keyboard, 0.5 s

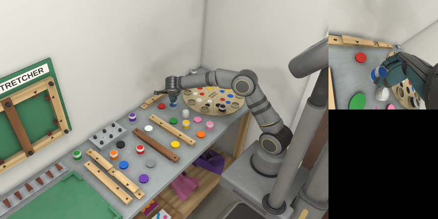R 35 950 1155, 0 100 0, 18 0 98, 29, tips 13 18 104, 18 60 105, 3 59 105. Base. Camera 1019, -1 65 76, 100 1 0

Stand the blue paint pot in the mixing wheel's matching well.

> d114 r10 w39 e5 x15
